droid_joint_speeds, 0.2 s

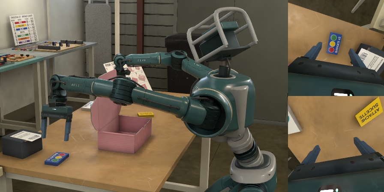R joints 110 32 -113 60 -70 87 -71, 596 -270 95, 2 1 -100, -100 -8 -2, 110. L joints 110 27 -120 49 103 -92 110, 612 336 99, -1 26 -97, 100 5 0, 87. Torso joints 246. Base. Camera -206 1657 660, 32 -91 -25, -94 -33 1

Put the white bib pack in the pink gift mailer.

[0.00, -0.01, 0.00, -0.02, 0.00, 0.01, -0.01, 0.00, -0.18, 0.13, -0.07, 0.33, -0.06, 0.31, 0.24, 0.21, -0.004, 0.000, 0.000, 0.00]
